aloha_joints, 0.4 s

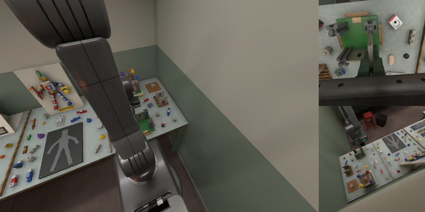R joints -6 18 124 0 38 6, 334 -39 173, 0 0 -100, 0 100 0, 5. Torso joints 487. Base. Camera -99 -30 744, 58 -25 -77, -39 -92 0
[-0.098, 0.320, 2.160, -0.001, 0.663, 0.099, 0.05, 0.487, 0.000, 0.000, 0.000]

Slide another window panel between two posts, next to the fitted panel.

[-0.100, 0.402, 2.185, -0.001, 0.554, 0.102, 0.00, 0.487, 0.000, 0.000, 0.000]
